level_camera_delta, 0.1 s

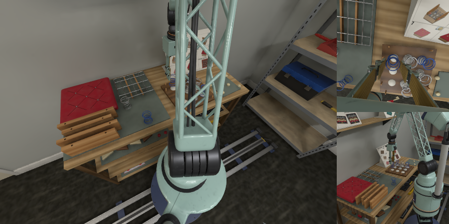R 33 544 701, -2 100 -1, 90 2 44, 55. Base. Head -58 54. Camera 687, 0 81 59, 100 0 0

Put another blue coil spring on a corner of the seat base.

R504515501501500498488 B500500500
